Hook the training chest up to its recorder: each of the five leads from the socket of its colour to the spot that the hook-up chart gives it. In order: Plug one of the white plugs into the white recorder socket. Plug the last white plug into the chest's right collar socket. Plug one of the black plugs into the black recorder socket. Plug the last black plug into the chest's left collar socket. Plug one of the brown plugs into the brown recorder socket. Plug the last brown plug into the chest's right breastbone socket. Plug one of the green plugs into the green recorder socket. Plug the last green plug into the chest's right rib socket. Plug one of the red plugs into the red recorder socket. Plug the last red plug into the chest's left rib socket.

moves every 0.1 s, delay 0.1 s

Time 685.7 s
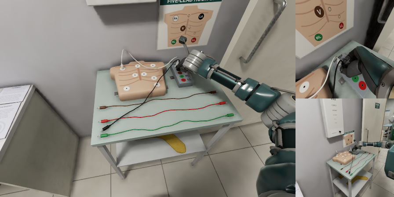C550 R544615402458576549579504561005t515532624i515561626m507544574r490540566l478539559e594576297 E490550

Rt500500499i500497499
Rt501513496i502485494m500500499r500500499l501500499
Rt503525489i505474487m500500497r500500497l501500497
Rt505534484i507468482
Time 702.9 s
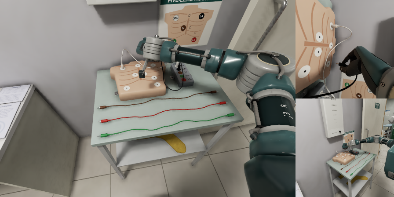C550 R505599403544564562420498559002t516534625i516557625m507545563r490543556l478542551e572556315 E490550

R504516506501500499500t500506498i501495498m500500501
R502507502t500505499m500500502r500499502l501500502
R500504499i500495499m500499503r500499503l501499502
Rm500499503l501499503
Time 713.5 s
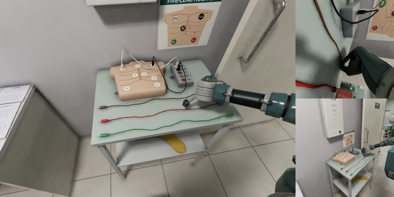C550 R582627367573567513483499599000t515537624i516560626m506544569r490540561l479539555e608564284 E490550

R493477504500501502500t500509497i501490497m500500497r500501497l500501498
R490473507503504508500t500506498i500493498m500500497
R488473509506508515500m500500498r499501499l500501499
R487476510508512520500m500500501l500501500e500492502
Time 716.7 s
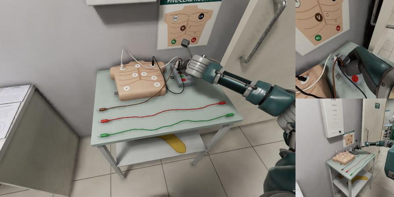C550 R544611394459574553579500562001t515536624i516560626m507544566r490542559l478540554e600572292 E490550

R500503499498500500500
R499504499
R499504499
R500504499
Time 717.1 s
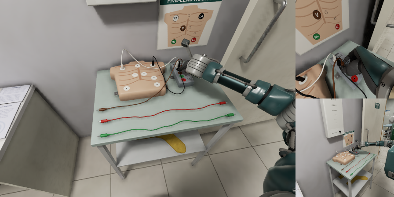C550 R545613395459576551579502561001t515536624i516560626m507544566r490542559l478540554e599572292 E490550

hold
R499501499
hold
hold
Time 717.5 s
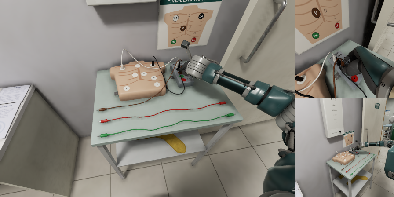C550 R545614395459576551579502561001t515536624i516560626m507544566r490542559l478540554e599573292 E490550

hold
hold
hold
R499502499t501508498i501491498e500497501
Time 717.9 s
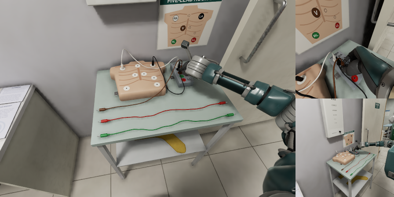C550 R545614395459576551579502561001t515536624i516560626m507544566r490542559l478540554e599573292 E490550

R499504499
R499504499i502490497m500500499r499500499l500501499
R499505498t501510497i502489496m500500498
R499506498t501512497i502488496r500501498l500501498
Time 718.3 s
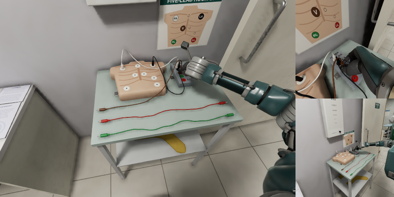C550 R545615395459576551579502561001t516536625i516559626m507544566r490542558l478541553e599572293 E490550

Rt501514496i502487496m500501498r500501498
R498504499t500516495i502485495
Rt501517494i503484494
Ri503482493m500500499
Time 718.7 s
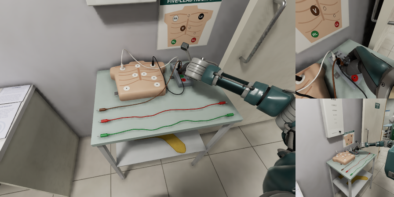C550 R545616395459575551579502561000t516536625i516558626m507545563r490543556l478542551e599573293 E490550

Rt501517494
R499502499
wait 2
R499500499t500515494i501485494m500500501
R499498499t500507497i500493497m500499505r500500503l500500501
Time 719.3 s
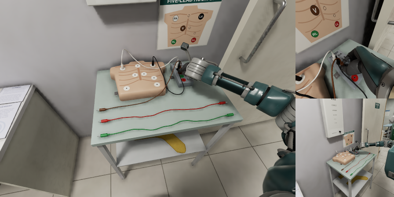C550 R545616395459576551579502561000t516536625i518558626m507545563r490543556l478542551e599573293 E490550

R499498499t499497499i499502499m500500507r500497505l501498506
Rt499494500i498505500m500499507r500498509l501497506
Rt499494500i498505500l501498506
Rm500500502r500500504l500500504
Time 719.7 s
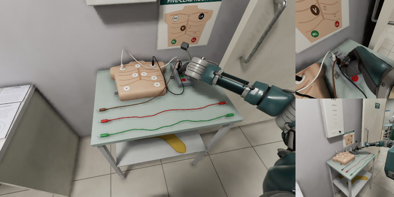C550 R545616395459576551579502561004t515534624i516561625m507544569r490540562l479539556e599573292 E490550

Rt500498500m500500502r500500502l500500502
Rm499500502
Rt500501500
R500499499i500499500m500500502
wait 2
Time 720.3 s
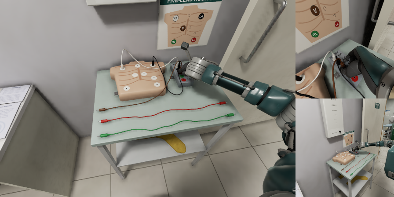C550 R545616395459576551579502561008t515531624i515564625m506544573r490540566l478539560e599572292 E490550

R498497500
R497496501t500502500i500497500
R497496501t500504500i500495500
Rt500504500i501495500
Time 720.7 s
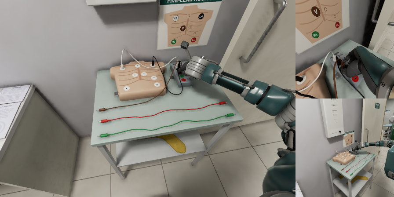C550 R545615395459576551579502561007t515532624i515562626m507544574r490540566l478539560e599572293 E490550

Rt500504500i501494500
Rt500501500i500498500
Rt501514496i502485495m500500499r500500498l500500499
Rt503527489i505473487m500500497r500500497l501500497
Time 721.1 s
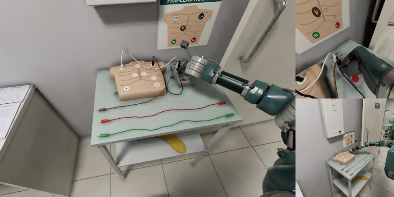C550 R545614395459576551579502561003t515534625i516559626m507544574r490540566l478539560e599572293 E490550

Rt505536483i508465481
Ri507466481m500500497r500500497l501501497
Rt505534483m500500497r500500497l501501497
Rm500500497
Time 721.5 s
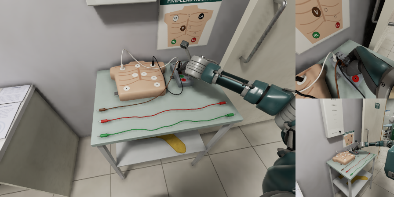C550 R545615395459576551579502561000t514536624i516557625m507544571r490540563l479539556e599572293 E490550

Rt505534483i507466481m500500497r500500497l500500498
Rm500500497l500500498
hold
Rm500500497r500501497l500501498
hold
Rm500500497
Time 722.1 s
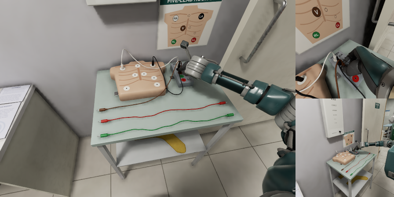C550 R545615395459576551579502561000t514536624i516557626m507544566r490541558l479540552e599572293 E490550

hold
Rm500501498r500501499l500501499
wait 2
R500501499r499501499
R500503499
R500505498500498500500
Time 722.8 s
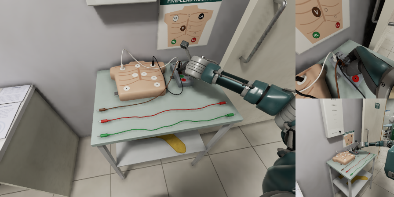C550 R545615395459576551579502561000t514536624i516557626m507545563r490542556l478542551e599572293 E490550

R500508498500496500500
R501510498500493500500
R501511499499490499500
R501512499499487499500
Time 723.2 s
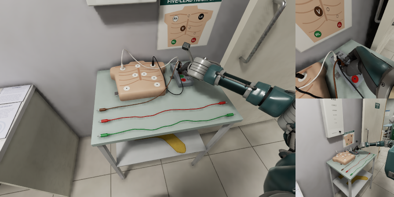C549 R545615396455575549574501567000t516536624i516557626m507545563r490543556l478542551e600573292 E490550

R500513499498486499500
R500513499498485499500
R500512499499485500500
R500509499499487500500
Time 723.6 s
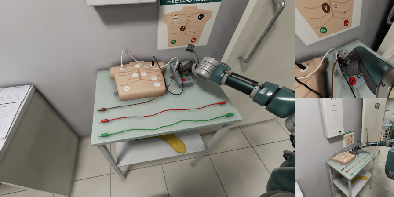C549 R545617396446575538559501581000t516536624i516557626m507545563r490543556l478542551e602571290 E490550

R500509499499490499500
R499509498499493499500
R499509498499496499500
hold
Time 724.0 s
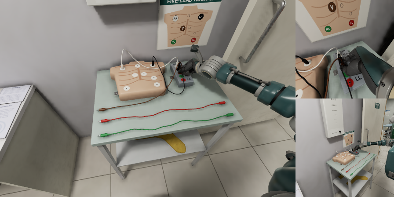C549 R545617396442575531548501588000t518536624i516557626m507545563r490543556l478542551e604569289 E490550

hold
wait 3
R499502498
R499497499
R499496499
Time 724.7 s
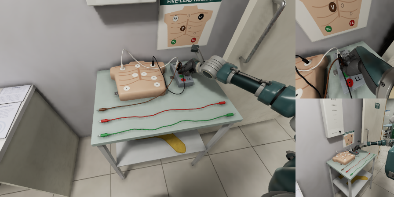C549 R545617396442575531547501588000t517536624i516557626m507545563r490543556l478542551e604569289 E490550

R499497499
R499498499t502525489i505474488m500500502r500499502l500499501
R499499499t500508497i502492496m500498506r500498506l500499503
Rt499496500i500505500m500497508l501497506
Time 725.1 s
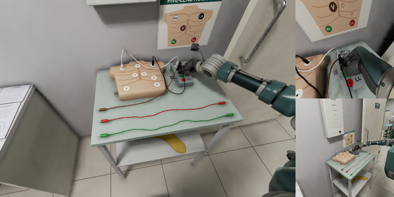C550 R545616396442576530547501588000t516536624i516557626m507545563r490542556l478542551e604569288 E490550

Rt499495500i499507500m499499508l501498507
Rt499495500i499507500r500500502
Rt499496500i499504500m500501503r500500502
Rt500499500i500501500m500500502l500500502
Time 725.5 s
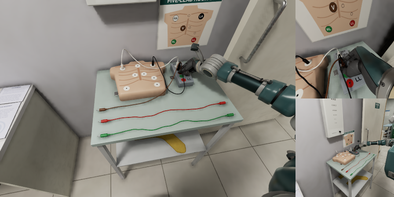C550 R545616396442576530547501588007t515531624i516563625m506543572r490541562l479539558e604569288 E490550

Ri500499500r500500502
R499499498r500500502
R501494498r500500502
R503486496e504490498
